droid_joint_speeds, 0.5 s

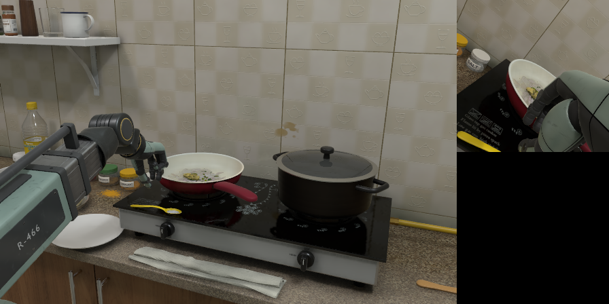R joints -53 102 39 39 -8 -51 7, 435 495 192, 21 17 -96, 65 71 26, 18, tips 15 30 125, 24 64 125, 6 63 125, -10 40 66. Torso joints 596. Camera 231 -488 574, 37 88 -30, 92 -38 1

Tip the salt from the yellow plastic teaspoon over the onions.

[-0.05, -0.15, 0.037, 0.037, -0.08, -0.18, 0.04, 0.81, 0.000, 0.000, 0.000, 0.000, 0.000, 0.000, 0.000, 0.000, 0.000, 0.000, 0.000, 0.000, 0.000]
